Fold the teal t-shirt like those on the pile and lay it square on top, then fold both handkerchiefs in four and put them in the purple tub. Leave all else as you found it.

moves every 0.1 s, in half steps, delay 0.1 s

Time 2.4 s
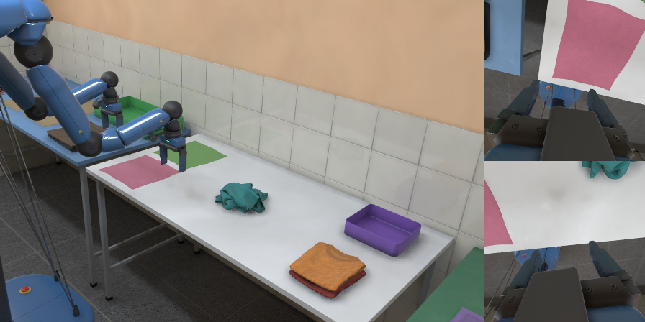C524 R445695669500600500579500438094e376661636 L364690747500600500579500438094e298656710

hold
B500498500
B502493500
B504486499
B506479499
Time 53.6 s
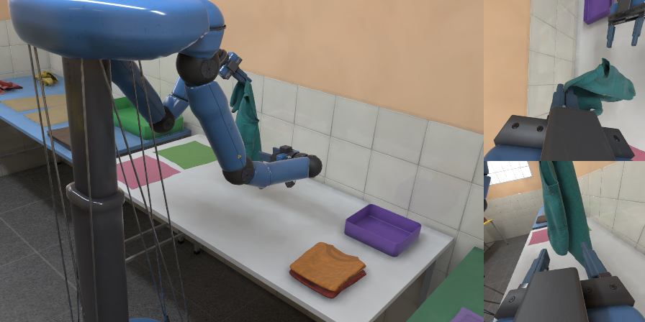C524 R535673667436514576577500564064e509649576 L514614699575564519446575461006e436642657

R496498501500496500500 L503500500500522497500
R497498503500496500500 L503500500500522497500
R497498503500496500500 L503500500501524499500
R497498503500496500500 L503500500501524499500
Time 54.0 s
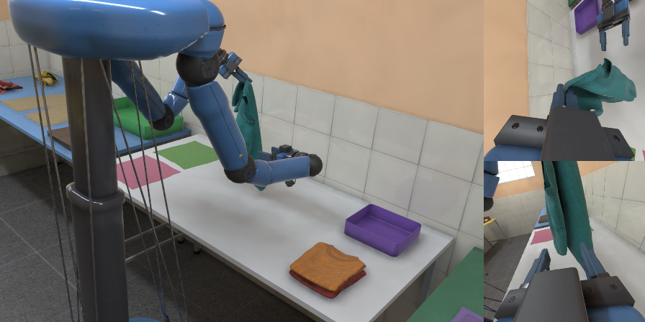C524 R534673668434514574575500566061e511649577 L515614700578563508442576470006e435641661

R496500501500496500500 L503500500499524499500
R496500501500496500500 L504500502499524499500
R497498503500496500497 L504500502500522497500
R496498504500496500500 L503500500501522499500
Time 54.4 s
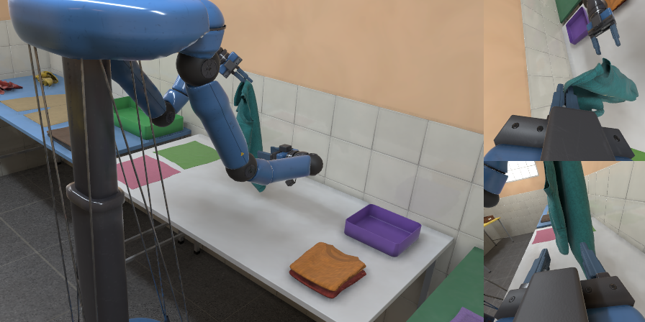C524 R534672668432514572572500569061e512648578 L516614700578562492438576483006e435639665

L501498499501524499500
R496498501500496500500 L501500499500524497500
R496498501 L501500501500524497500
R497498503500496500500 L501500501501524499500
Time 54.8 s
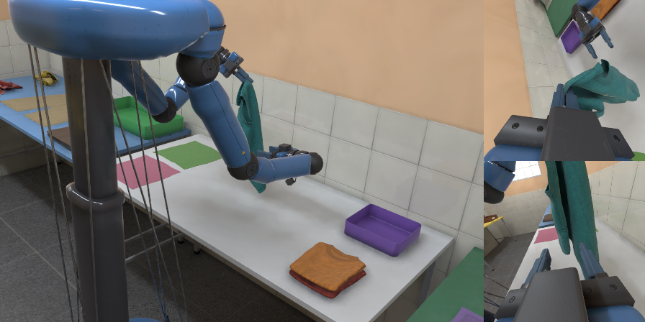C524 R533672669430514570570500571058e513647580 L517615700576561478437578494006e436636669

R497498503500496500500 L501500501500522500500
R497498503500496500500 L501500501500520500500
L500500500500518497500
R497498500500498500500 L500500500500516497500
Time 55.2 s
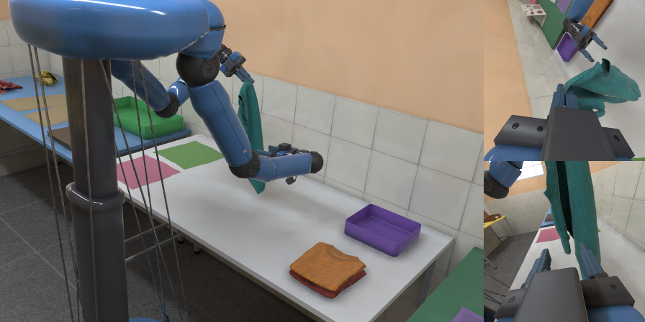C524 R532672670428514568568500573058e514646581 L517615700572560466438578505006e437633673

R496498501500498500500 L500500500500516500500
R499498501500498500500 L500498500500512500500
R499500501500498500500 L500498500500510500500
L500500500500508500500
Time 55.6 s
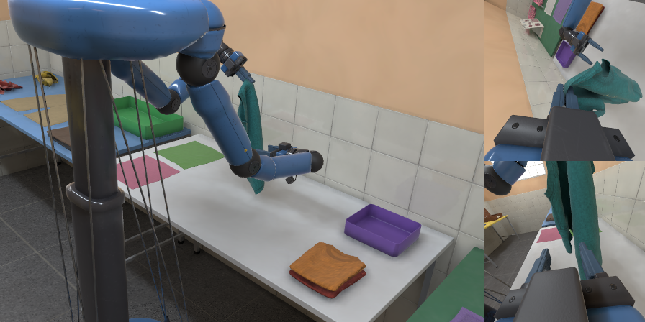C524 R532672670427514567567500574058e514646582 L517615700569559458439579512006e439630676

L500500500
L500500500501502499500
R499498499 L499498499
hold
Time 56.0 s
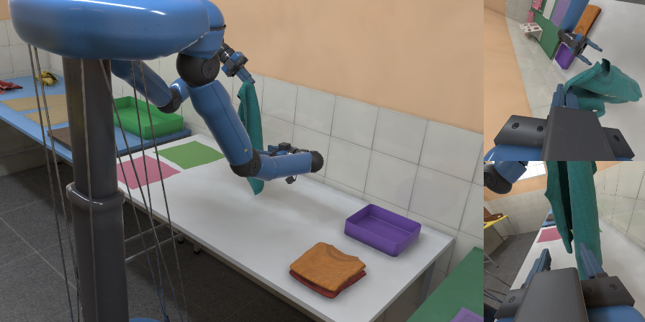C524 R532672670427514566567500574058e514646582 L518615701567559456440579514006e439629676

hold
hold
hold
hold
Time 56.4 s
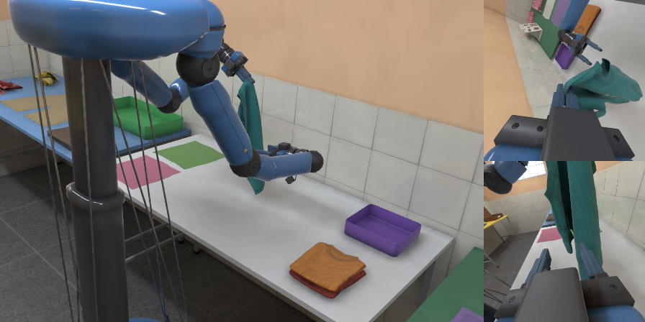C524 R532672670427514566567500574058e514646582 L517615701567559456440579514006e439629676

hold
hold
hold
R491496505500498500496
R479494513501498501492
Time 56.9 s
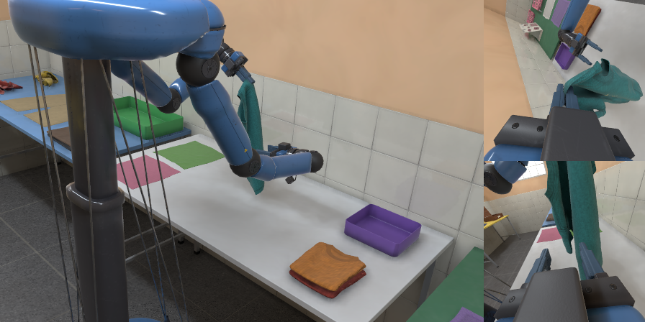C524 R531672670426514566567500574058e514646582 L517615700567559456440579514006e439629676

R469492522503500503500
R462492526504500504488
R459492529504500504500
R460492531504500504497
